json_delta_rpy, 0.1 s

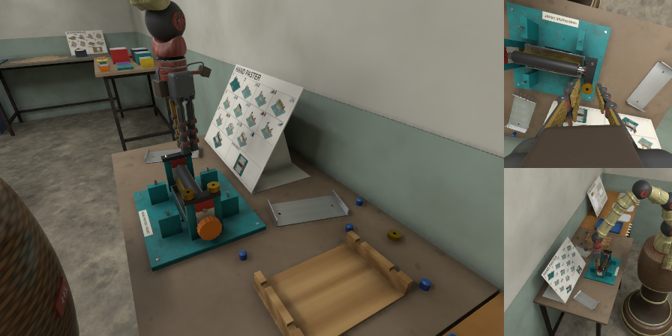R 460 307 141, 0 0 -100, -34 94 0, 32. Base. Camera 388 -384 433, 30 82 -49, 93 -36 -3

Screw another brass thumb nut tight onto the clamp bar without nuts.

{"arm": {"grip": 0.10}}
